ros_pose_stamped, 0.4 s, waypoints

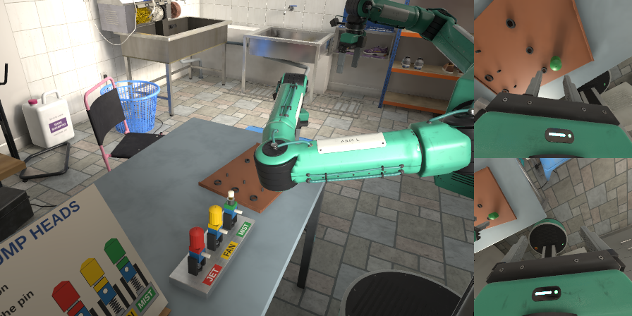R 549 -172 317, 0 0 -100, 0 -100 0, 110. L 567 157 108, -1 0 -100, -56 -83 0, 44. Camera 30 1045 642, 56 -66 -50, -75 -66 3
right_pose: {position: {x: 0.5491, y: -0.1724, z: 0.3169}, orientation: {x: 1.000, y: 0.000, z: -0.001, w: 0.000}}
right_gripper: {position: 0.1100}
left_pose: {position: {x: 0.5667, y: 0.1569, z: 0.1083}, orientation: {x: 0.955, y: -0.296, z: -0.005, w: 0.001}}
left_gripper: {position: 0.0438}

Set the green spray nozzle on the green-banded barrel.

right_pose: {position: {x: 0.5487, y: -0.1718, z: 0.3171}, orientation: {x: 1.000, y: 0.000, z: -0.001, w: 0.000}}
left_pose: {position: {x: 0.5676, y: 0.1497, z: 0.0831}, orientation: {x: 0.957, y: -0.292, z: -0.004, w: 0.003}}
